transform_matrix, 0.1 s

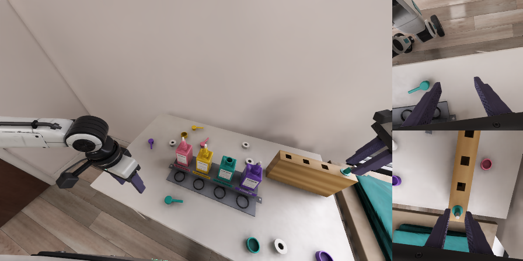R 425 -497 197, 0 0 -100, 96 -28 0, 32. L 321 250 128, 0 0 -100, 28 96 0, 72. Base. Camera 151 8 586, 71 7 -71, 10 -100 0
right matrix: 0.284 0.959 -0.001 0.425 0.959 -0.284 0.001 -0.497 0.000 -0.001 -1.000 0.197; gripper: 0.032
left matrix: -0.960 0.281 0.004 0.321 0.281 0.960 -0.001 0.250 -0.005 0.000 -1.000 0.128; gripper: 0.072
base: 0.000 0.000 0.000

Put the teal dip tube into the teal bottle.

right matrix: 0.285 0.959 0.001 0.425 0.959 -0.285 0.002 -0.497 0.002 0.001 -1.000 0.176
left matrix: -0.960 0.281 0.005 0.321 0.281 0.960 -0.002 0.250 -0.006 0.000 -1.000 0.128
